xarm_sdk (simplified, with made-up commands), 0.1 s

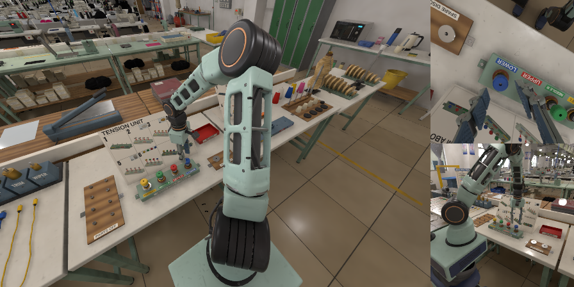R 484 -64 139, 0 1 -100, -68 73 1, 50. Base. Camera -13 90 726, 58 -39 -71, -56 -83 0
arm.set_servo_cartesian([483.8, -63.6, 138.7, 179.7, 0.3, -136.8])
arm.set_gripper_position(311)
base.move(0.0, 0.0, 0.0)

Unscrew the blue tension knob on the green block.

arm.set_servo_cartesian([483.9, -63.7, 135.7, 179.7, 0.3, -136.7])
base.move(0.0, 0.1, 0.0)
